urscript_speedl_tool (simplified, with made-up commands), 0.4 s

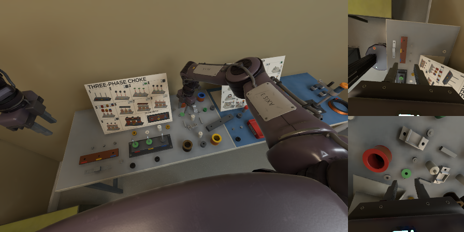R 57 649 504, -17 97 -16, 68 0 -73, 44. L -440 396 230, 0 100 0, -23 0 97, 41. Base. Camera 709, 0 82 57, 100 0 0

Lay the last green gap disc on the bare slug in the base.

right: speedl(in_tool([0.023, -0.001, 0.097, -0.01, 0.00, -0.01]), a=5)
right: rq_move(153)
left: speedl(in_tool([-0.001, 0.000, 0.000, 0.00, 0.00, 0.00]), a=5)
left: rq_move(160)
set_base([0.000, 0.000, 0.000])
